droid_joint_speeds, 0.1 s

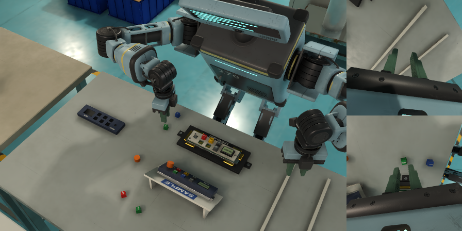R joints 131 40 -85 119 101 -97 -24, 431 -149 71, 0 -1 -100, -97 -24 1, 20. L joints 148 65 -96 112 -74 102 -103, 453 339 128, -1 0 -100, -49 87 0, 30. Torso joints 316. Base. Camera 1125 365 1042, -55 -38 -75, -54 84 -3

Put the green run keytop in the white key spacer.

[-0.03, 0.05, -0.12, 0.04, -0.07, 0.15, -0.02, 0.82, 0.00, 0.00, 0.00, -0.01, 0.00, 0.00, 0.00, 0.73, -0.003, 0.000, 0.000, 0.00]
